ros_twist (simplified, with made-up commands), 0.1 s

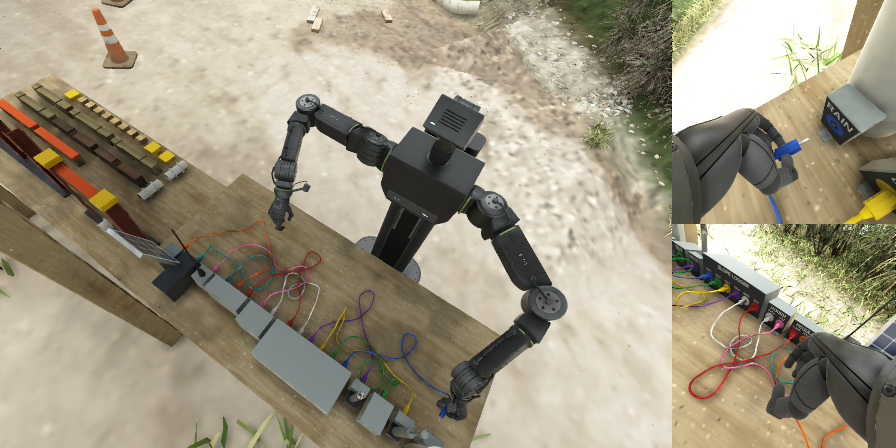R 393 -345 173, -3 26 -97, 100 9 0, 15, tips 14 20 90, 14 59 92, 6 37 62, -8 34 55, -18 33 50. L 586 412 63, 30 -36 -88, -3 -93 37, 3, tips 15 -28 89, 15 -49 91, 6 -37 53, -8 -34 48, -18 -34 43. Base. Camera 849 67 1182, -48 -23 -85, -55 83 9

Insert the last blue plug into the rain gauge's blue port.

right_twist: {linear: {x: 0.000, y: 0.000, z: 0.000}, angular: {x: 0.00, y: 0.00, z: 0.00}}
right_gripper: {position: 0.015}
right_thumb: {thumb_x: 0.000, thumb_y: 0.000, thumb_z: 0.000}
right_index: {index_x: 0.000, index_y: 0.000, index_z: 0.000}
right_middle: {middle_x: 0.000, middle_y: 0.000, middle_z: 0.000}
right_ring: {ring_x: 0.000, ring_y: 0.000, ring_z: 0.000}
right_little: {little_x: 0.000, little_y: 0.000, little_z: 0.000}
left_twist: {linear: {x: 0.044, y: 0.001, z: -0.057}, angular: {x: 0.00, y: 0.00, z: 0.00}}
left_gripper: {position: 0.000}
left_thumb: {thumb_x: 0.000, thumb_y: 0.000, thumb_z: 0.000}
left_index: {index_x: 0.000, index_y: 0.000, index_z: 0.000}
left_middle: {middle_x: 0.000, middle_y: 0.000, middle_z: 0.000}
left_ring: {ring_x: 0.000, ring_y: 0.000, ring_z: 0.000}
left_little: {little_x: 0.000, little_y: 0.000, little_z: 0.000}
cmd_vel: {linear: {x: 0.000, y: 0.000}, angular: {z: 0.00}}
